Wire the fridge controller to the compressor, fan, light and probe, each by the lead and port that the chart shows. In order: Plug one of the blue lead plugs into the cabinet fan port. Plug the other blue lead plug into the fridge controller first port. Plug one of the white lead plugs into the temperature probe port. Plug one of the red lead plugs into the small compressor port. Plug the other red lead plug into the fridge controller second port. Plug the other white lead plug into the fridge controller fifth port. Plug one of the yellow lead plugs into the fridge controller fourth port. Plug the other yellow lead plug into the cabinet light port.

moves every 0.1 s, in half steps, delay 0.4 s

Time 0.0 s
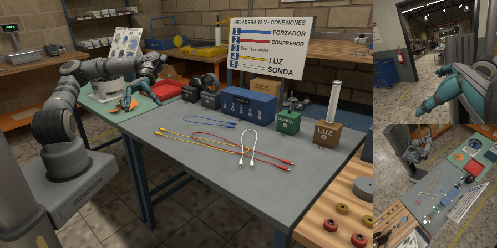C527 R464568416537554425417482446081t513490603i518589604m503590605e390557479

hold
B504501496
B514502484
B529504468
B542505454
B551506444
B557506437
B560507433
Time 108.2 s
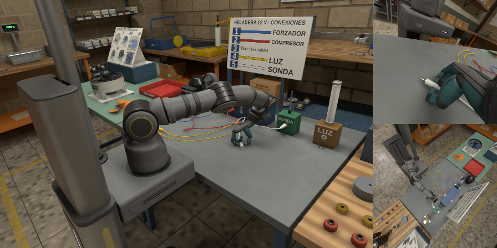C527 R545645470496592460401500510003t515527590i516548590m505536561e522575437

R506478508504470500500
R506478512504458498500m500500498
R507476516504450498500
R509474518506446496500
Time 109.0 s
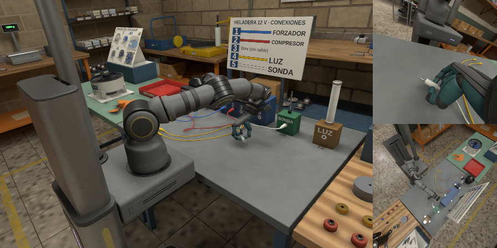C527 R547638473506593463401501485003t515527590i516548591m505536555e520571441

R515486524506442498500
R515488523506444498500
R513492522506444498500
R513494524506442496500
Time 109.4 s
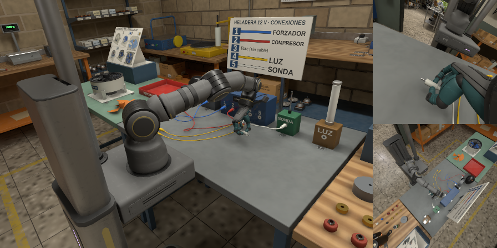C527 R549634476518594471411503455003t515527590i516548591m505537554e518567445

R515496524506442496500
R517496527506442496500
R519498525506444496500
R517500525506444496500
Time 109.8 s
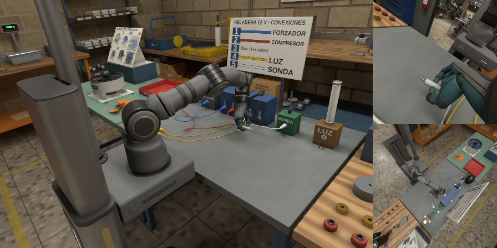C527 R552631482529595485437507423003t514527591i516548592m505537553e516563447

R517500525506444498500
R517500525506442498500
R517502525506442498500
R519504527508442496500
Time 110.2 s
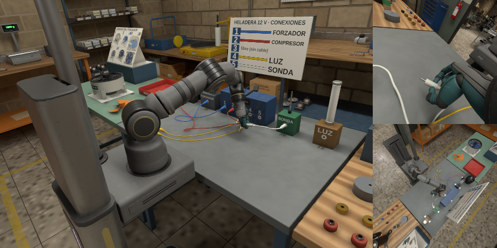C527 R556631487534594501470512405003t514527591i516548591m505537553e514558446

R519508529508444496500t502504498
R521510529508444498500
R519512527506444498500t502506497i501495498
R519510525506446498500i501494498
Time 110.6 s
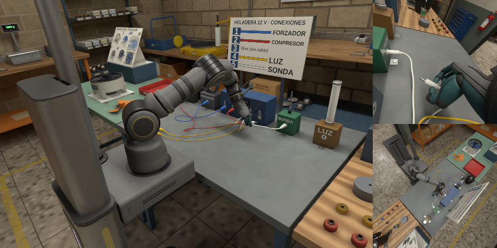C527 R559631492532593516506515401003t514527591i516548591m505537553e514554443

R515510521506454496500t501507497i501493497
R513508516504464498500t501506497i501494497m500501499
R508506510504476498500t500505498i500495498
R506502504502488500500t500504498i500496498e506504488
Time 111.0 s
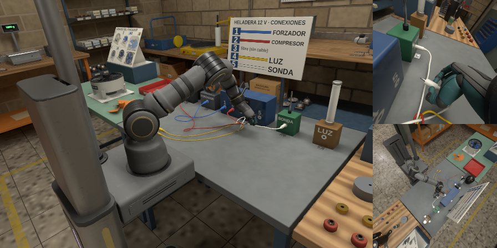C527 R562633498526592530537519409003t515527590i516548591m505537553e514552440

R502500500
Rm500500501
hold
hold
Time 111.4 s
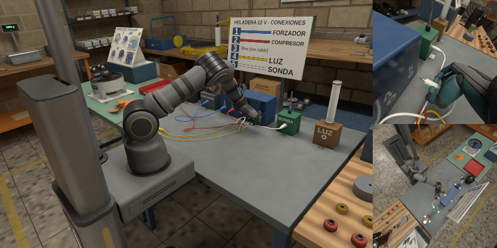C527 R564635502517591539562521425003t516527590i516548592m505538553e515551437

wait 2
R506500506
R514500512
R516500515
R514500512
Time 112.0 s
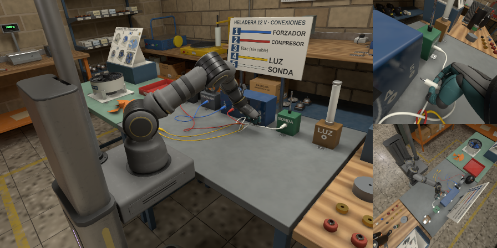C527 R564635502516591539564521426003t515527590i515548592m505538553e516552436

R512500510
R510500508
R508500508
R508498506
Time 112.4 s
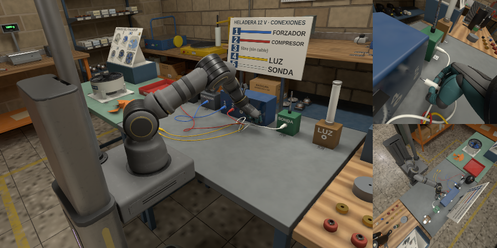C527 R566635504516591539564521426003t515527590i515548592m505538553e516554438

hold
hold
hold
R502500502500502500500t501506498i501495497m500499500
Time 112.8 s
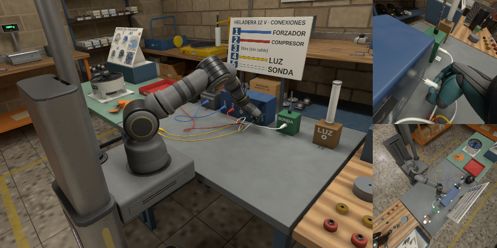C527 R568635506516591539564521426003t515527590i515548592m505538553e516555439

R504500502500506500500t502509496i502492495
R506500504500510500500t502512495i502489494
R506500506500514500500t502514493i502487492
R508500510500518500500t503515492i502485491
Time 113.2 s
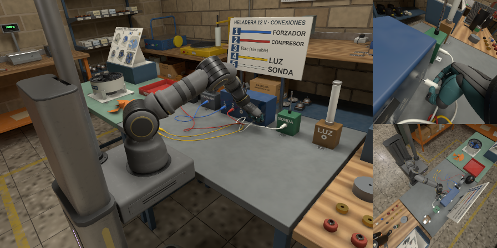C527 R568635506516591539564521426003t515527590i515548592m505538553e516556439

R510500512500522500500t503517491i501483489m500501499
R512500510500524500500t504519489i502482488
R512500510500524500500t505521487i504481486
R514500512500518500500
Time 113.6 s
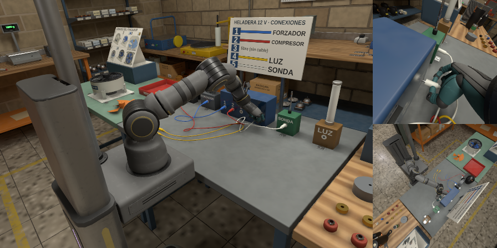C527 R569635507519591538558521422001t515528590i518548591m505537553e516557441

R516500513500512500500
Rt508520487i504481487
R508500506500500500500
R504498502500486498500
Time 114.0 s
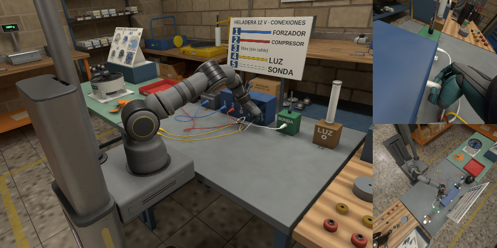C527 R570635508523591535548521415001t512529590i516547591m505538553e515560446

R500498498500470500500
R498498494500462500500
R496498494500464500500
R496498494500476500500
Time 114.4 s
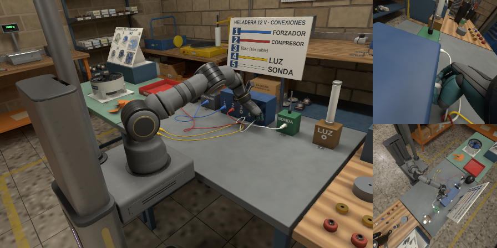C527 R571635509525591534544521413001t511529590i516547591m505538553e515562448

hold
hold
hold
R502500502500512500500
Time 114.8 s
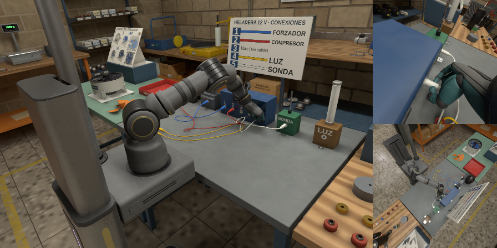C527 R571635508518591539562520424001t515529590i516547591m505538553e516558443

R502500506500522500500
R504500508500530500500t504519487i504483488
R508500508500532500500t504516490i503486491
R510498510500528500500t505518489i503484489
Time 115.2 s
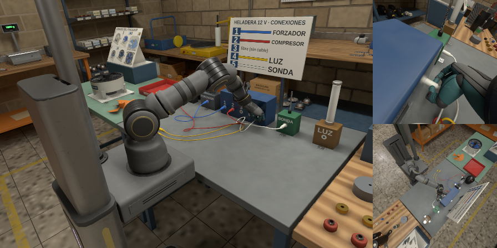C527 R570635508516591539564521426001t516529590i516547591m505538553e516557441

R512498512500522500500t506520488i504482488
Rt507520487i504481486
R510500508502502500500t505520487i504480485
R508500504500486500500t506519488
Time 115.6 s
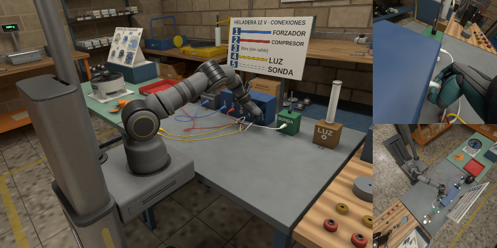C527 R571635509523591535549521415002t513529590i515548591m505538552e515560446

R504500500500470500500
R500500500500462500500
R498500498500462500500
R498498500500474500500
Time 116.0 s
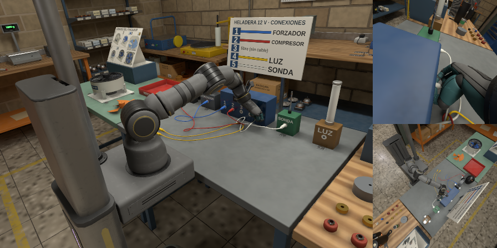C527 R571635509525591534543521412001t511530589i516548591m505538553e514563449

hold
R500498502
hold
hold
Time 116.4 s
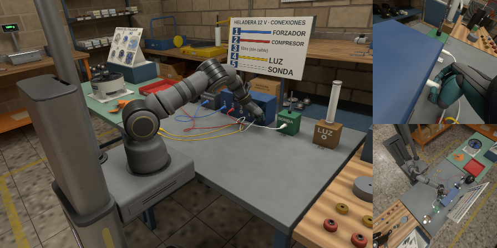C527 R571635509517591539562521424001t513529590i516547591m505538552e516558444

R500498500
R498498498
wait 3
Rt501511494i502489494
Rt499500500i500499500
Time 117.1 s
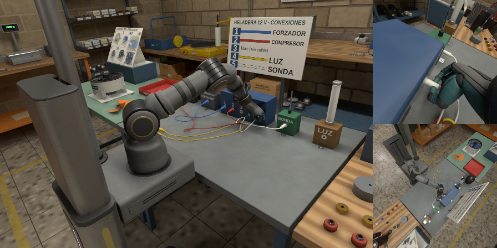C527 R571635509516591539564521426001t514529590i516547591m505538552e516557442

Rt500499500i500501500
R500500500t500499500i500501500
R500500500t500499499i500501499
Rt500498499i500502499
Rt500493501i499508500m500499504
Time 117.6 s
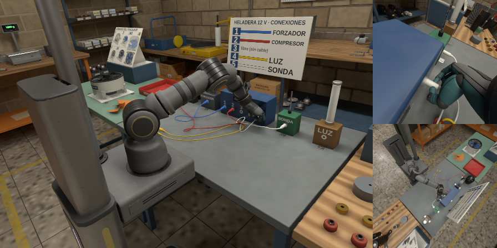C527 R571635508516591539564521426002t514528590i515548591m505538552e516557442

Rt500494500i499509500m500500505
Rt500497501i499505501m500500505
Rt501501500m500500505
R496488498i500499500m500499504
R486466494m500499504
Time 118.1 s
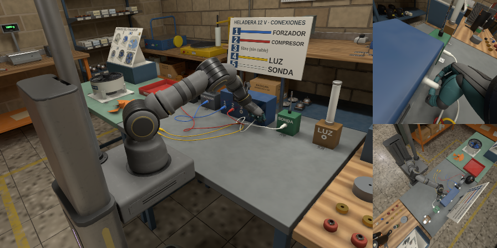C527 R571635508516591539564521426011t514523590i515554591m505538554e516557442

R460458493500488500500
R426470494500472500500e487448460
R398490499500458498500
R384500502500452498500
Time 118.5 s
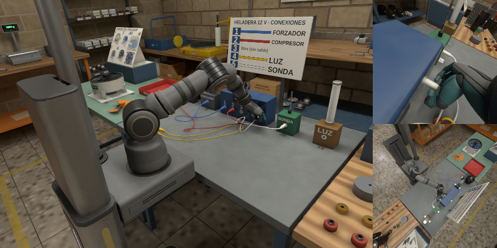C527 R570635508516591539564521426013t514522590i514557592m505537560e516557442

R378504504500450498500
R376504504500450500500
R376504504500450500500
R378500504500448500500e479468483
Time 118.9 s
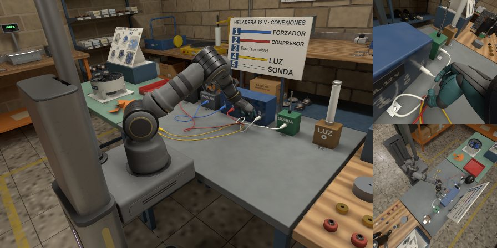C527 R556629508510590542577520439012t515522590i514557591m505537562e513548436

R378500504500448498500
R378500504500448498500
R378502504500448498500
R378502504500448500500e482484501
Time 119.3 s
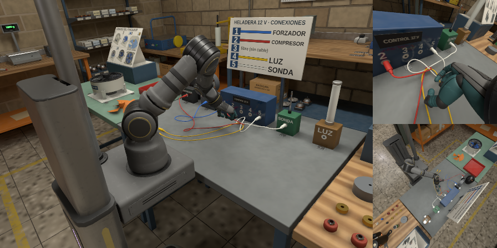C527 R532630509497590543592519467012t515522590i514557591m505537562e508539431

R378502506500448500500e488490506
R380506506500446500500e492496512
R380510506500448498500e493500522
R380514506500450498500e497508534
